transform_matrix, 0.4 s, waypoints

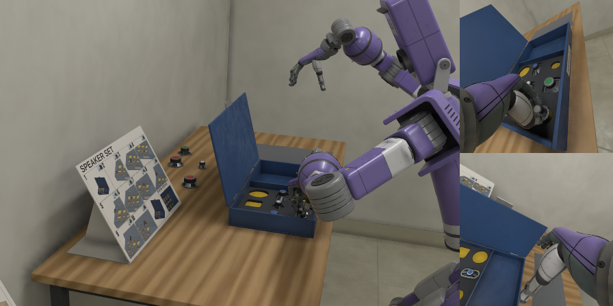R 538 -188 396, 0 0 -100, 100 0 0, 96, tips 15 -12 123, 21 106 124, 4 106 125, -13 107 122. L 401 116 67, 0 0 -100, -80 59 0, 16, tips 15 -31 124, 24 -61 125, 6 -61 125, -10 -43 56. Base. Camera -154 1577 771, 46 -83 -32, -86 -50 4
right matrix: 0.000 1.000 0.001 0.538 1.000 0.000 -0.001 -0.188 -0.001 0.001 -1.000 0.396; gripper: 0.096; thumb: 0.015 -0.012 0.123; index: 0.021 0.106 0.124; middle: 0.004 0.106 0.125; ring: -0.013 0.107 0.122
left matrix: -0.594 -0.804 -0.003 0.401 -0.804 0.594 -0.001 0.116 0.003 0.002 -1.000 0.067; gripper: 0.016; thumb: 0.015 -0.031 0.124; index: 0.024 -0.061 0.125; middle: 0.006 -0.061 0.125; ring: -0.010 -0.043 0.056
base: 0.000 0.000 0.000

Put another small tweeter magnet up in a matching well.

right matrix: 0.001 1.000 0.001 0.538 1.000 -0.001 -0.001 -0.188 -0.001 0.001 -1.000 0.396
left matrix: -0.594 -0.804 -0.002 0.401 -0.804 0.594 -0.003 0.116 0.003 0.000 -1.000 0.061; gripper: 0.001; thumb: 0.017 -0.049 0.118; index: 0.022 -0.050 0.121; middle: 0.006 -0.054 0.122
